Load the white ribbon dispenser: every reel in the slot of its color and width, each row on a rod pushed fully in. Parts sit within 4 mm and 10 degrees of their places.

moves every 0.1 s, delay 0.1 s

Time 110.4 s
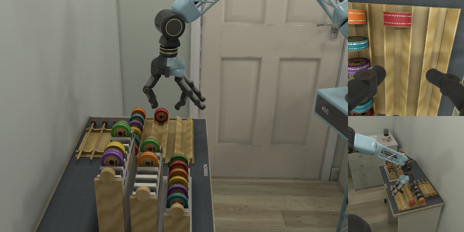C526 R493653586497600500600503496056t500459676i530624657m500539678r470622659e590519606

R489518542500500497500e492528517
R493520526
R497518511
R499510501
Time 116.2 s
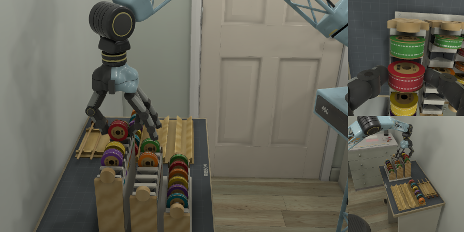C526 R463629494500600500600500496046t500464676i530599675m500534678r470595677e549518559

R500510500t500506499m500490498
R500506500t500502500m500497500
R500503500t500499500m500501500
hold
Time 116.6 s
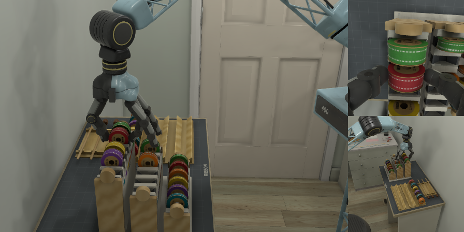C526 R463633494500600500600500496047t500464676i530599675m500534678r470595677e548520559

Rt500499500
Rt500499500m500501500
Rt500498500m500502500
R500499500t500498500
R500493500
R500486501i500512493r500515492
R501474507i500515491r500522487e509492505
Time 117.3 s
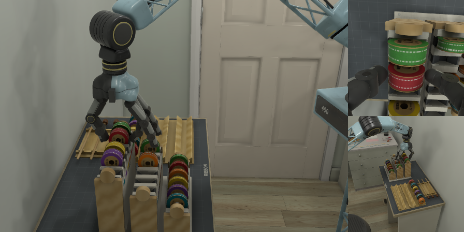C526 R463633494500600500600500496053t500461676i530599675m500537678r470595677e548519559

R502468515t500498500i500514491m500501500r500522486
R502477532i500509493m500502500r500514490
R502490546i500506495r500509492
R502500553i500505496m500501500r500506495
